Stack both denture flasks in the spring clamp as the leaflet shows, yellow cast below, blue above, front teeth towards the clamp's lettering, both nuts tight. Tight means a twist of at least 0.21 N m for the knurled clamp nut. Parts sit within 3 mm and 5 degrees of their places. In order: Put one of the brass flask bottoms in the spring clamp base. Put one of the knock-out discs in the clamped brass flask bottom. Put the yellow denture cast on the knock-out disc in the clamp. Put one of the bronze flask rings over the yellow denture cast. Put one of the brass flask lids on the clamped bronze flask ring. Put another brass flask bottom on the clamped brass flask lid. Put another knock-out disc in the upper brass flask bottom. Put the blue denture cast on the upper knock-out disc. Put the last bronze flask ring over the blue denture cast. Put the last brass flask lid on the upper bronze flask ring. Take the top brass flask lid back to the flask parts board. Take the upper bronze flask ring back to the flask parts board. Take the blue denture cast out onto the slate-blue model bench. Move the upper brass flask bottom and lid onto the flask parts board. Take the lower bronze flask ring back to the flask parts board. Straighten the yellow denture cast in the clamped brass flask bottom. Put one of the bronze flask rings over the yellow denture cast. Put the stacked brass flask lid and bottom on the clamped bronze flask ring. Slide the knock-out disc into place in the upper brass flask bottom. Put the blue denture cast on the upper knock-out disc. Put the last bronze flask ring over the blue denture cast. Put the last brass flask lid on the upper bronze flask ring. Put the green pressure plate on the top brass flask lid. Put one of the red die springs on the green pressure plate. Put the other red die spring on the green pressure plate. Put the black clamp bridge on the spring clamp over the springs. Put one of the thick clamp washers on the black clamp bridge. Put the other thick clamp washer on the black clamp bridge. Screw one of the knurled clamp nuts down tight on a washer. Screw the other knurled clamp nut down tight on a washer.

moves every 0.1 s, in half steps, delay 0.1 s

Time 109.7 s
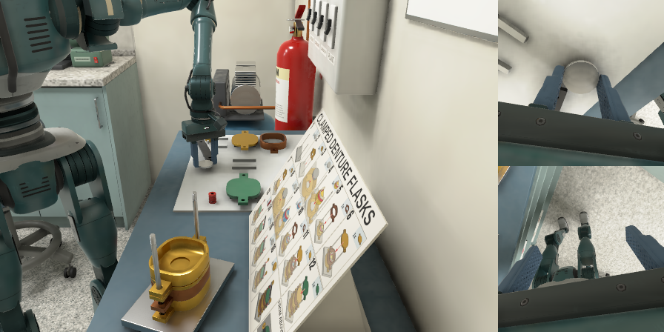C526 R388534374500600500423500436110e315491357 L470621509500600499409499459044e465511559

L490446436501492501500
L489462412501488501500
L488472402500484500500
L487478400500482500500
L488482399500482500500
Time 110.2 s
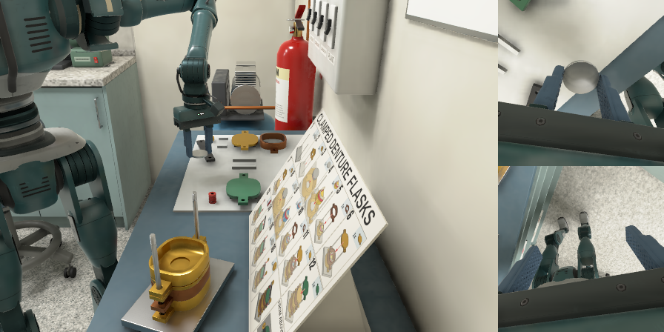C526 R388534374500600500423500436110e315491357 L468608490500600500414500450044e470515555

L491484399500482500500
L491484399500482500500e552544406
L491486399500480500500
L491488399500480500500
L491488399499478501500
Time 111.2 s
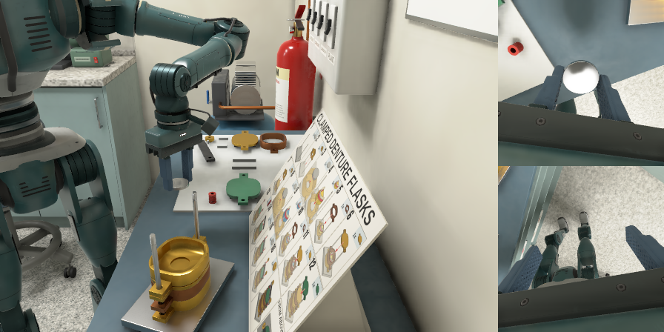C526 R388534374500600500423500436110e315491357 L463601433499600500439500421044e489536503

L498494398499480501500
L500496397499480501500
L505498397500482500500
L511500397499484499500
L518504404497486500500
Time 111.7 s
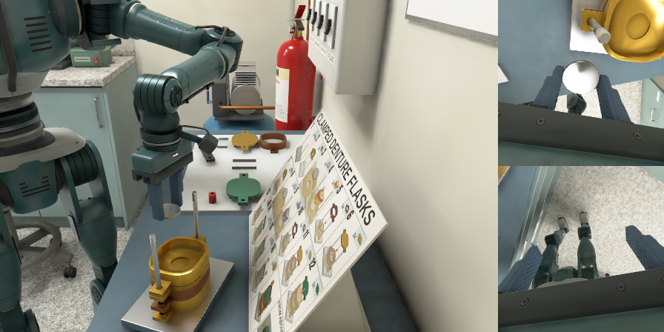C526 R388534374500600500423500436110e315491357 L464600404500600501456500410044e484538476

L526510416497488500500
L529512437499492499500
L528512466499496499500
L522510488499498499500
hold
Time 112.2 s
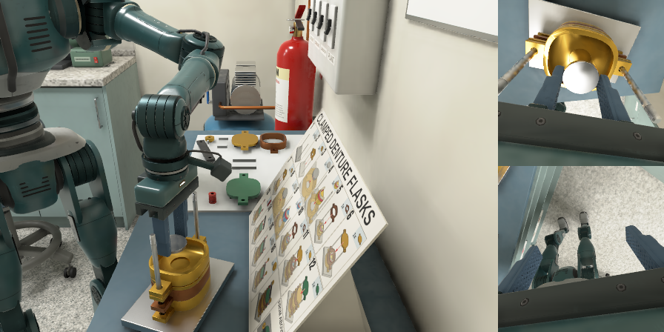C526 R388535374500600500423500436110e315491357 L470602384500600500465500406044e476539459

L504502502
hold
hold
L500500503500498497500
L501502504
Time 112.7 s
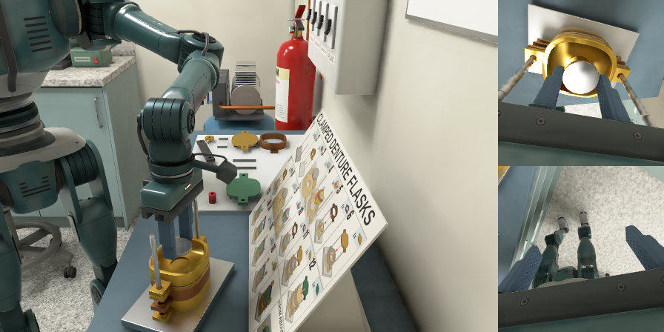C526 R388534374500600500423500436110e315491357 L471603384501600500465500406044e475539459

L503512503500500497500
L500524500
L499528499
L500526500
L500520500
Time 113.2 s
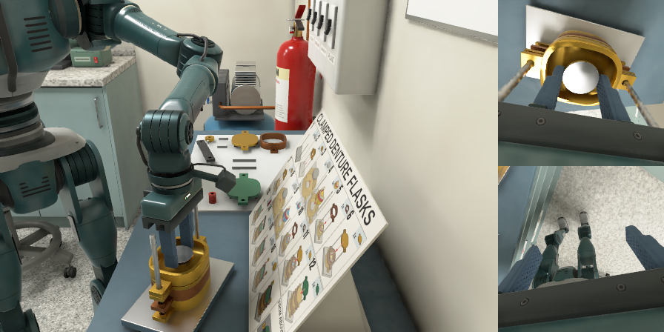C526 R388534374500600500423500436110e315491357 L471608385502600500466501406044e475541459

L500514500
L500508500
L500506500
hold
hold
L500502500500500500510
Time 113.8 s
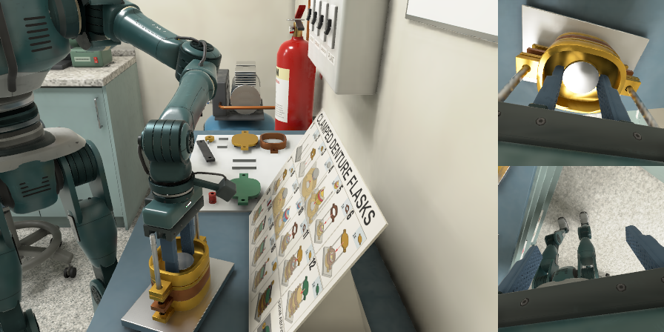C526 R388534374500600500423500436110e315491357 L471611385502600500465501406044e474542459

L500502500500500500506
hold
hold
L500496500
L500482500
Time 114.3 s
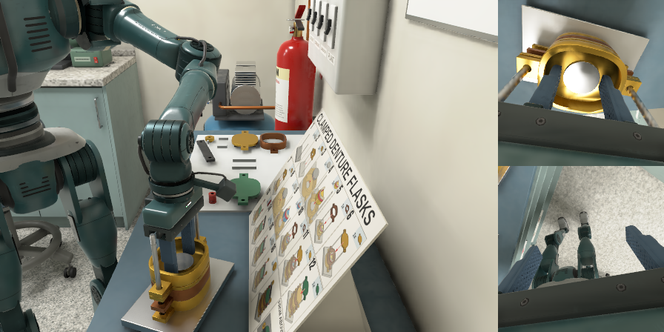C526 R388534374500600500423500436110e315491357 L471611385502600500465501406050e474542459

L488466508
L468454521500498500500
L467460547500496500500
L487478580501494501500
L512494601501492501500
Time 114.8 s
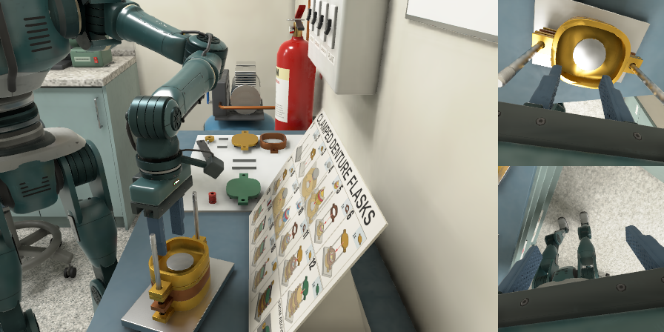C526 R388534374500600500423500436110e315491357 L466603390503600500467500406050e478539464

L529504604501490501500
L540510602501490501500
L549512599501490501500
L553512598501490501500
L557514594501490501500e511482597
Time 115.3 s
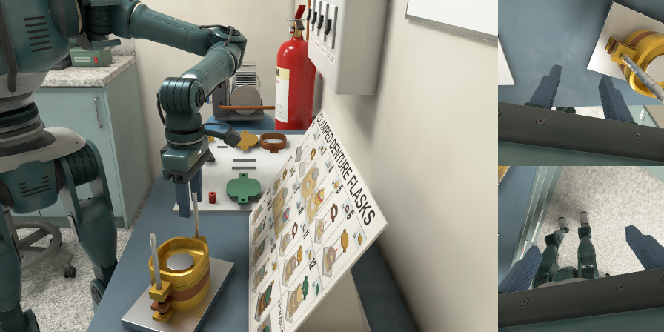C526 R388534374500600500423500436110e315491357 L474603418502600500475501403050e488539491

L559516590500490500500
L560514589500488500500
L563514586500488503500
L568514585500490503500
L571516582500490500500
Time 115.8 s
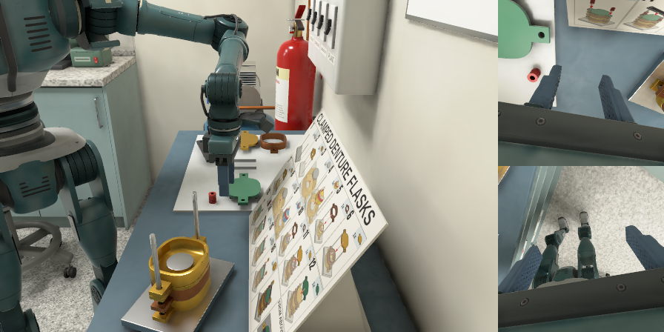C526 R388534374500600500423500436110e315491357 L491607444501600500486500401050e488534517

L573516579500490500500
L576514574500490500500
L581512570500490500500
L583512563500492500500
L583510548500494500500
